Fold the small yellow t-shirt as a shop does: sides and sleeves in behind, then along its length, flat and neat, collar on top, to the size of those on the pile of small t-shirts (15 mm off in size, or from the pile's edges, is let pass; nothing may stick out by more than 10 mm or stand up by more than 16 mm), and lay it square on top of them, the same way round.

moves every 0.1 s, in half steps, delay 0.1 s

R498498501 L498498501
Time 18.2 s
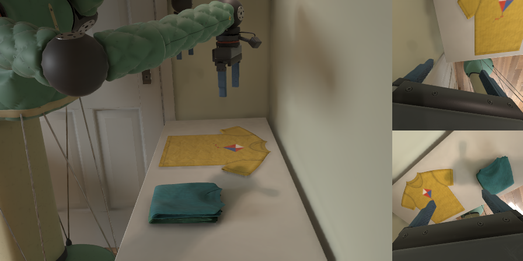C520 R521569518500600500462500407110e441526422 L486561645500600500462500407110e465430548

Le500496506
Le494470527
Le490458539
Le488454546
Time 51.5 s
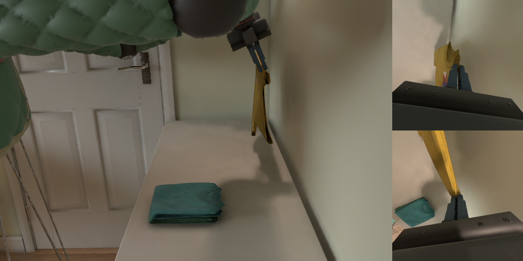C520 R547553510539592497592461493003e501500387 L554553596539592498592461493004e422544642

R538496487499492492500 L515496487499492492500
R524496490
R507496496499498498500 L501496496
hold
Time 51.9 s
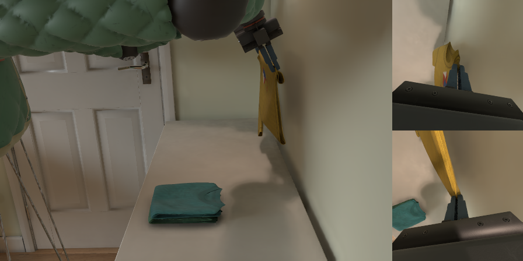C520 R553552509542591498591458497003e501500386 L556553594542591499591458496004e423545641

hold
hold
hold
hold
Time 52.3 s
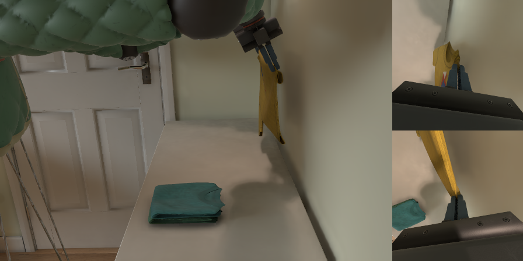C520 R553552509542591498591458497003e501500386 L556553594542591499591458496004e423545641

R496498495
hold
hold
hold
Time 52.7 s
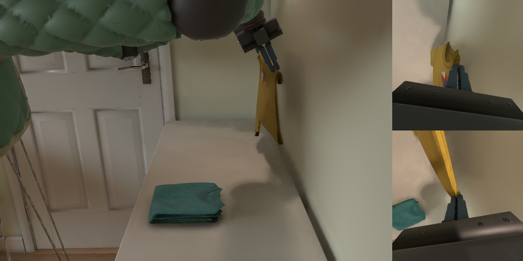C520 R553553508542591498591458497003e501500386 L556553594542591499591458496004e423545641

hold
hold
hold
hold
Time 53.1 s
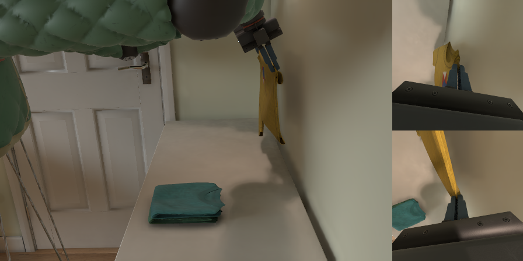C520 R553553508542591498591458497003e501500386 L556553594542591499591458496004e423545641

hold
hold
hold
hold
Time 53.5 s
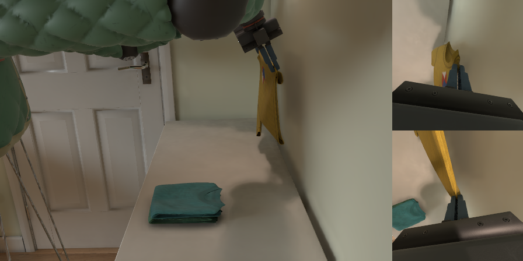C520 R553553508542591498591458497003e501500386 L556553594542591499591458496004e423545641

hold
R493508498 L493508498
R489522497 L489522497
R484528497 L485528499
